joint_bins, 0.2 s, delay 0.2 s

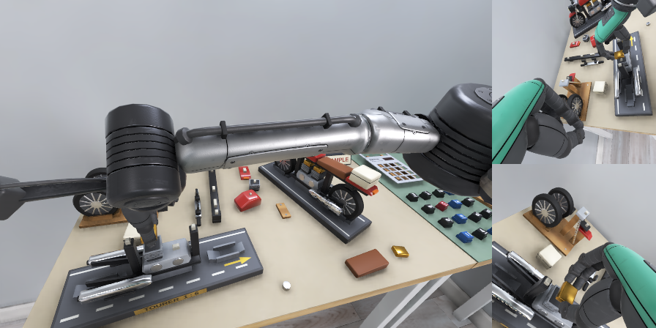R joints 120 25 -92 118 65 -82 85, 477 51 139, 2 2 -100, 98 20 2, 23, tips 15 25 125, 24 64 125, 7 62 125, -10 43 56, -22 42 51. L joints 111 77 -58 103 116 -91 -20, 469 300 293, -1 0 -100, -57 82 0, 0, tips 15 -39 123, 18 -50 125, 6 -44 68, -10 -41 61, -22 -41 55. Torso joints 130. Base. Camera 218 -24 423, 80 -24 -54, -24 -97 7

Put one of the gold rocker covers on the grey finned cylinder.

127 128 127 128 126 129 128 21 128 128 128 128 128 128 128 128 128 128 128 128 128 128 128 128 128 128 128 128 128 128 0 128 128 128 128 128 128 128 128 128 128 128 128 128 128 128 128 128 128 128
